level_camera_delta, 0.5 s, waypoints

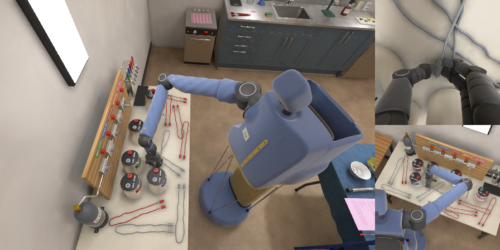R -175 1432 604, 0 100 0, 100 0 -4, 9, tips 0 -13 175, 15 19 176, -15 19 178. Base. Camera 1460, 5 82 57, 100 -6 0

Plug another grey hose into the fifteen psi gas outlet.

R500500500500500500521t500485502i500504502m500506500
